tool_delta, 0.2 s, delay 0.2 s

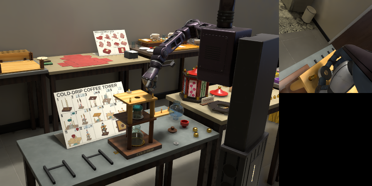R 73 461 1364, 1 100 -1, -58 0 -81, 13, tips 14 21 91, 14 55 92, 5 38 53, -9 36 47, -18 35 43. Base. Camera 777, 1 33 94, 100 -3 0

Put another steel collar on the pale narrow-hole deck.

R508495505500500500487t500505498i501492497m500500500r500499500l500500500
